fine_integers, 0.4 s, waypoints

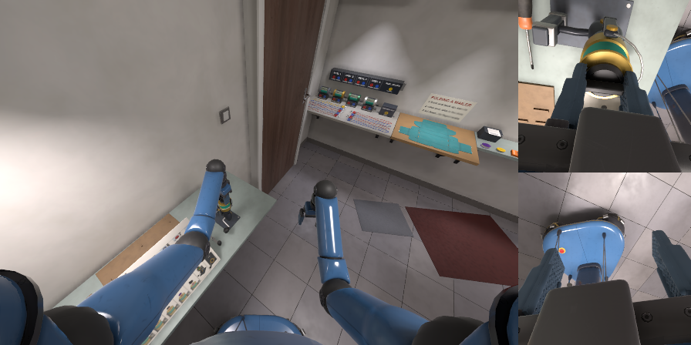R 507 -224 233, 0 0 -100, 0 -100 0, 94. L 630 192 215, 0 0 -100, -58 -81 0, 37. Base. Camera 110 2 962, 69 2 -72, 2 -100 0
50738,-22430,23340,31415,0,-7,9400,62965,19222,21466,-29863,9632,4,3707,0,0,0

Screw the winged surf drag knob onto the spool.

50749,-22438,23331,31416,0,-5,9400,62983,19225,21442,-22865,21498,-18,2750,1,-15,-4
